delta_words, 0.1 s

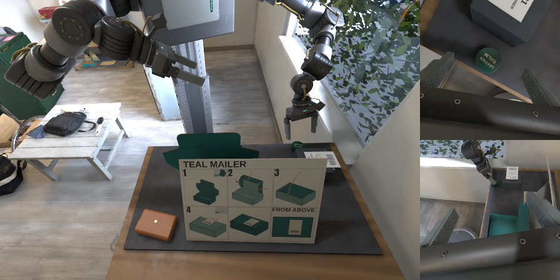R -61 277 514, 83 54 15, 23 -9 -97, 110. L 348 627 580, 12 91 -41, -96 0 -27, 110. Base. Camera 731, -5 74 67, 100 7 0

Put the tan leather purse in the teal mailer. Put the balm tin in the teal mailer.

R left 29 down 38 near 33 tipaway 1 cw 3 tipleft 2 close 4 L right 0 close 30 B500500500
